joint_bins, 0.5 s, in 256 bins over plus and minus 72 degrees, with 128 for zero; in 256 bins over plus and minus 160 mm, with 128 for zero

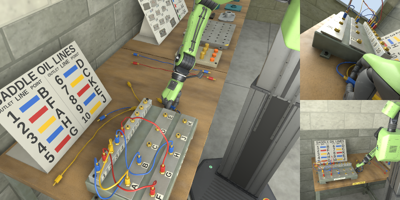R joints -55 49 106 -13 51, 200 -364 -5, 1 5 -100, 100 0 1, 4, tips 18 33 106, 19 59 107, 7 45 64, -10 43 57. Torso joints 868. Base. Camera 864 21 706, -60 -46 -65, -63 78 3

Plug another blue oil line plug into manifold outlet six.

128 125 129 134 71 0 128 127 128 128 128 128 128 128 129 128 128 129 128 128 128 128
